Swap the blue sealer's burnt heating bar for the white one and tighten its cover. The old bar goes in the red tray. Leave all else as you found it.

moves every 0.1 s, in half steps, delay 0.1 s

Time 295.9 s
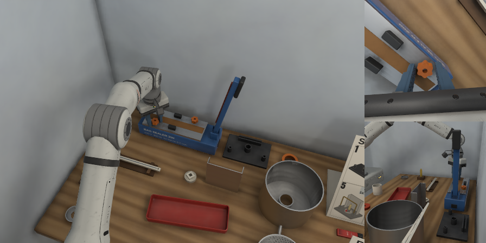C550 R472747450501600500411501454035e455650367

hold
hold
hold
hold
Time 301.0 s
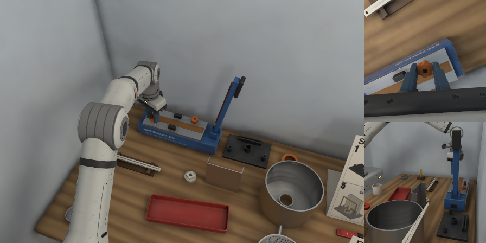C550 R470738446500600501436500577027e454643362

R489500467500568500500
R490508469500568500500
R490514469498568500500
R492518471498566500500
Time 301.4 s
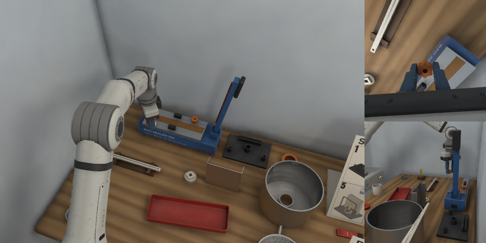C550 R468740440500600500480500598027e453639358

R492522475500566500500
R493524477500568500500
R493528481500568500500
R495528482500568500500
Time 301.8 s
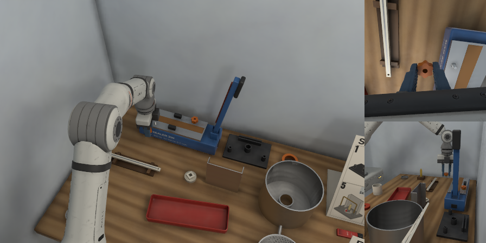C550 R467745435500600500528500596027e453637357

R496530484500568500500
R496532486500568500500
R496534488500566500500
R499534490500566500500
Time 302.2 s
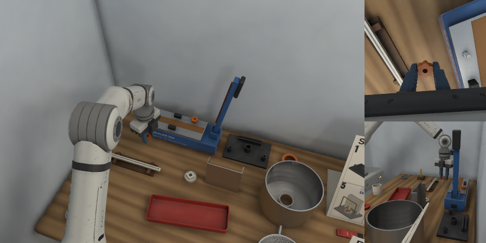C550 R466752432500600500570500572027e453638358

R499532492500568500500
R499532496500568500500
R497534496500566500500
R497536496500562500500
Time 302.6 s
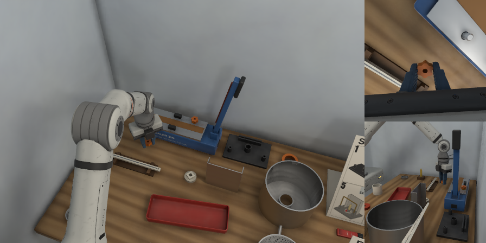C550 R466759431500600500595500531027e453641361

R500536498500554500500
R500536500500534500500
R500532500
R500518498
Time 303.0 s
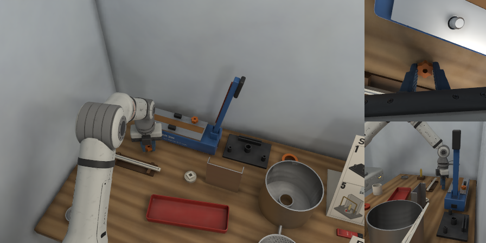C550 R466766431500600500600500505027e453645364

hold
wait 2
R500500500500500500515
hold
hold
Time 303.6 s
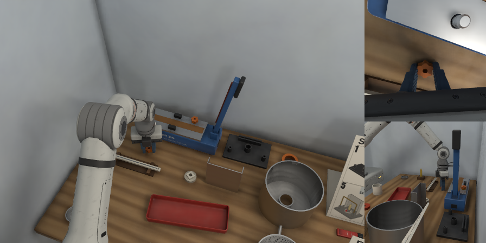C550 R466767431500600500600500505027e454645364

hold
hold
hold
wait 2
R500484500
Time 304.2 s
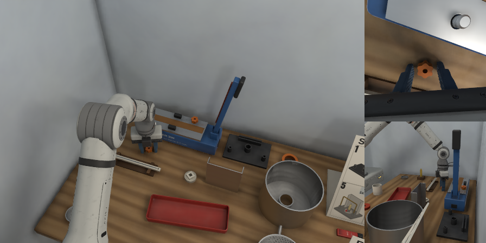C550 R466767431500600500600500505042e454645364

R502466500500502500500
R508446501502512500500
R514434502500524500500
R527426504500532500500
